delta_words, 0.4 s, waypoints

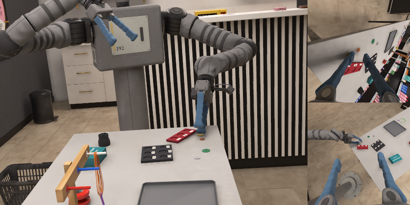R -122 131 1432, 59 73 -34, -49 -1 -87, 124. L 124 440 1283, -22 71 -67, -23 -70 -67, 30. Camera 476, -2 26 97, 100 8 0

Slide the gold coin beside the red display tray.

R right 0 L left 4 down 10 near 5 tipaway 0
